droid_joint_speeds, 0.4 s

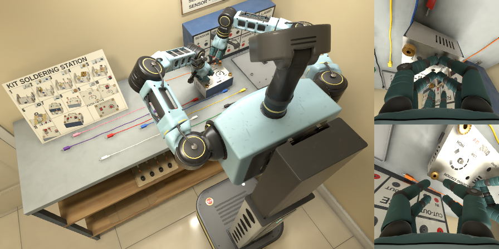R joints 86 30 -87 69 92 -81 -87, 592 -146 114, 6 16 -98, -59 80 9, 22, tips 18 -19 131, 19 19 131, -19 20 131, -19 -19 131. L joints 107 10 -123 83 -70 42 94, 530 -46 88, 20 -31 -93, 87 49 2, 0, tips 17 11 127, 19 -5 126, -19 -7 127, -19 7 127. Torso joints 664. Base. Camera -211 353 963, 51 -20 -84, -43 -90 -5

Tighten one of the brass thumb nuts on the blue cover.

[-0.07, 0.00, -0.02, -0.02, -0.04, 0.07, 0.01, 0.87, 0.000, 0.010, 0.000, 0.000, -0.009, 0.000, 0.000, -0.011, 0.000, 0.000, 0.014, 0.000, -0.02, 0.00, 0.01, -0.03, 0.01, 0.01, -0.03, 0.70, 0.003, 0.028, 0.009, 0.000, -0.029, 0.009, 0.000, -0.018, 0.005, 0.000, 0.018, 0.005, 0.000, 0.000, 0.000, 0.000]
